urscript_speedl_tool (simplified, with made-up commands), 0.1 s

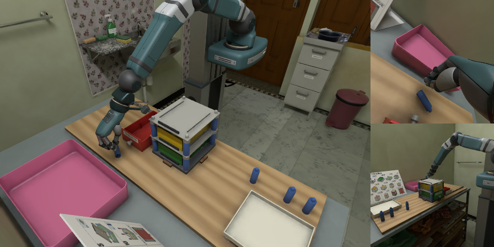R -244 556 559, 0 100 0, -72 0 -69, 0, tips 16 45 123, 26 48 125, 8 50 124. Base. Camera 1486, 1 63 78, 100 -2 0

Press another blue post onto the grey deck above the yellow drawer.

speedl(in_tool([-0.087, -0.036, -0.055, 0.00, -0.01, 0.09]), a=5)
rq_move(255)
set_thumb([-0.006, -0.190, 0.059])
set_index([0.029, 0.144, 0.030])
set_middle([0.005, 0.129, 0.033])
set_base([0.000, 0.000, 0.00])
